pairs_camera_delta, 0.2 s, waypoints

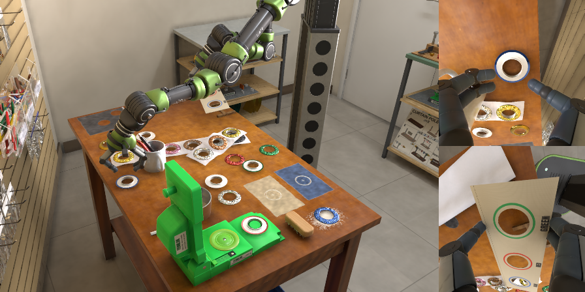R -69 -276 1839, -6 85 53, 97 -8 23, 80, tips 0 -51 145, 12 46 145, -12 46 145. L -306 80 1336, 0 85 53, -97 13 -21, 48, tips 0 33 130, 12 -32 130, -12 -32 130. Base. Camera 827, 1 -85 -53

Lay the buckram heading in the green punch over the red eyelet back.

R: position x=+0 y=+0 z=+0 grip=-15 thumb thumb_x=+0 thumb_y=+31 thumb_z=-4 index index_x=+0 index_y=-19 index_z=+0 middle middle_x=+0 middle_y=-19 middle_z=+0 | L: position x=+0 y=+21 z=+13 thumb thumb_x=+0 thumb_y=+0 thumb_z=+0 index index_x=+0 index_y=+0 index_z=+0 middle middle_x=+0 middle_y=+0 middle_z=+0 | base forward=+0 left=+0 turn_left=+0.0
